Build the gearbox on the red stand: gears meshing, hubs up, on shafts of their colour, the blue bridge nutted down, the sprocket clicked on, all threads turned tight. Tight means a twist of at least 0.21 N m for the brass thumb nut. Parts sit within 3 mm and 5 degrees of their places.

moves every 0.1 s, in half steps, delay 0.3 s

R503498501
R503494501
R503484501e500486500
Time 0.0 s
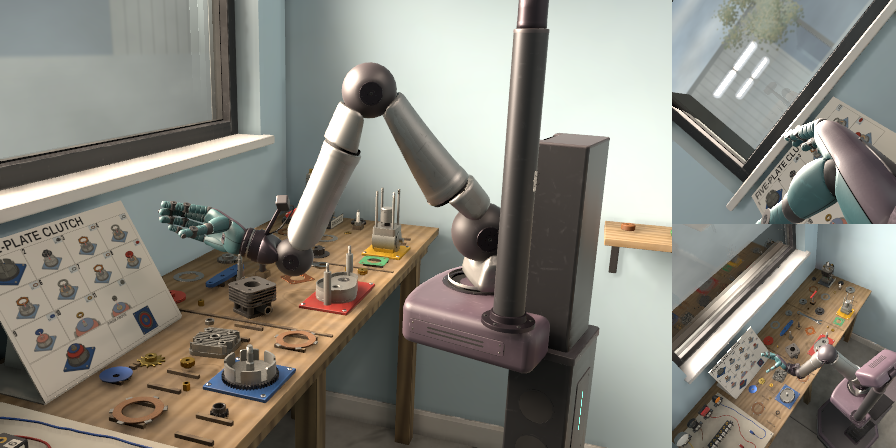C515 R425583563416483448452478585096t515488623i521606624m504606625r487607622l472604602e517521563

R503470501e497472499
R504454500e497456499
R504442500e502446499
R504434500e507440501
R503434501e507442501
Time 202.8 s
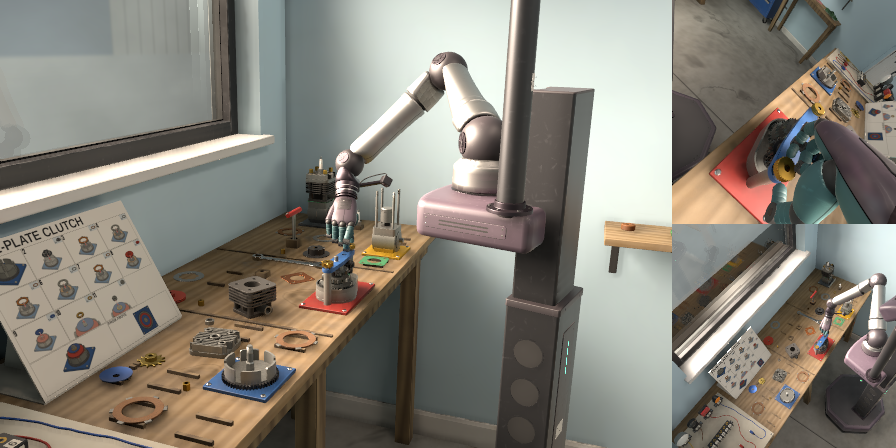C515 R510630668500600500484500401020t517522606i517572607m506544574r490540566l479539559e575518700

Rt500497500
Rt500499499i500499499
Rt500504498i501495497m500500498r500501498l500500498
Rt501509497i502491496m500500497r500500497
R502500499500504500500t501510497i502490496m500500497l501500497
R502500499500528500500t501510497i502489496m500500497r500500497
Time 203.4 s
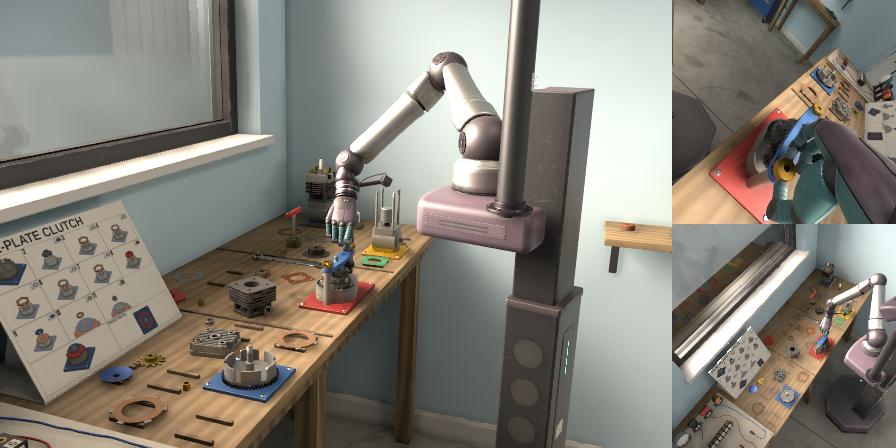C515 R510630668500600500484500401015t517525606i517566608m506544574r490540566l479539559e575518700

R503500501500560500500t501511497i502489496m500500497r500500497l501501497
R503498501500596500500m500500497r500500497
R504500503500620500500m500500497r500500497l500500498
R504500503501634502500m500500497r500500497l500500498
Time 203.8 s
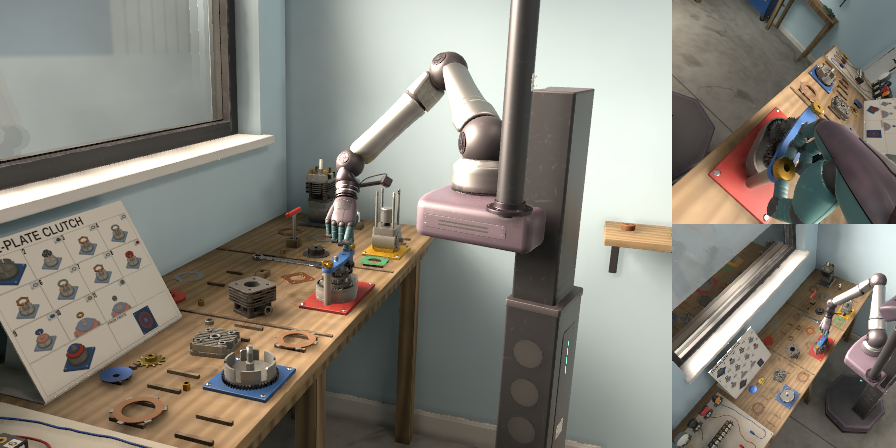C515 R510630668500600500479500402011t517528606i518564607m506544571r490540563l479539557e575517700

R504500500501640502500
R504500500501642502500i501489495m500500497r500501497l500501498
R504500498501642502500e482494496
R504500498500640500500
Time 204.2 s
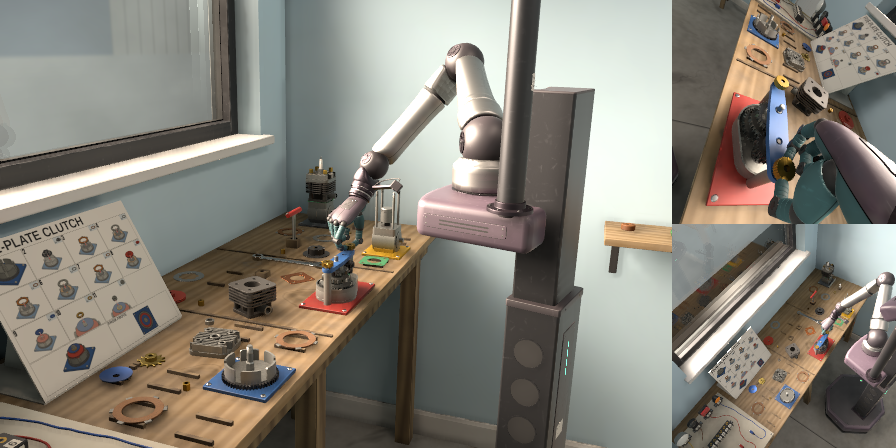C515 R510630669501600500416500445011t516528606i519564607m506544566r490540559l479540553e587509697

R504500498502640499500t502511495m500501498r499501499l500501499e427540520
R503502496502640499500
R503502496502640499500
R502502495502640499500r500502499e371578508
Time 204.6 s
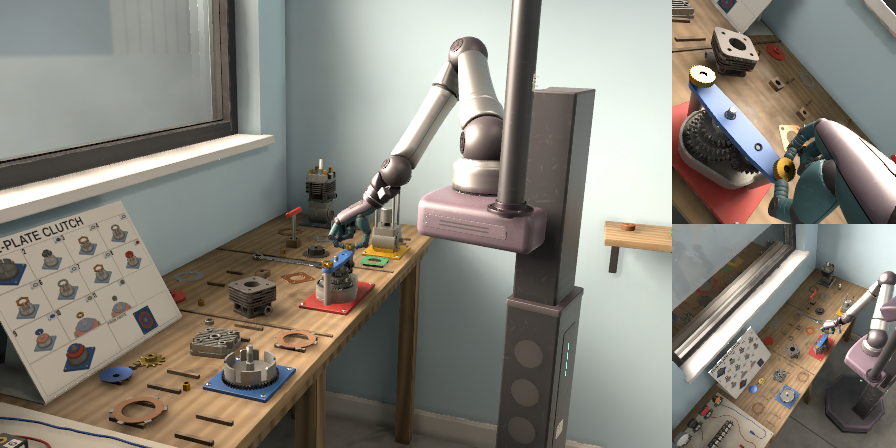C515 R511630669499600499402500518011t516528607i518564607m506544564r490541557l479541552e584509696

R502500495501640497500e384582502
R499500494501642497500
R499500494501642497500e419580497
R497502495501642497500
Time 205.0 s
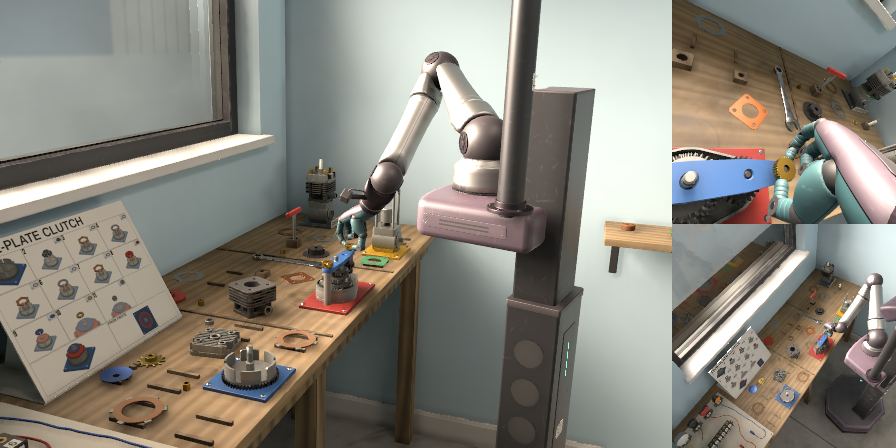C515 R512630668499600499450500587011t517528606i518564607m506545562r490542556l478541551e566519700

R497502495499640498500e452540489
R495500496499642498500
R495500496498642501500
R494502497498642501500
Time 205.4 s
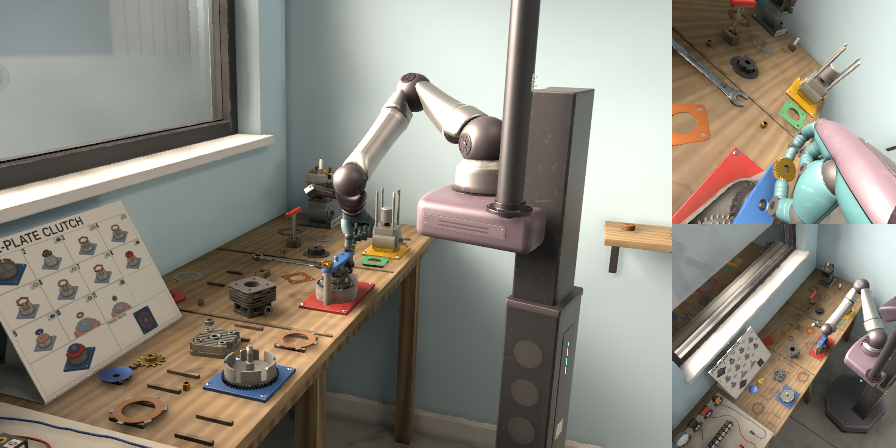C515 R512630668499600500534500594011t516528606i518564607m506545562r490543556l478541551e552533700

R495500498498642501500e533540521
R495502498498642501500
R494502501498642501500e569534529
R495502503499642503500
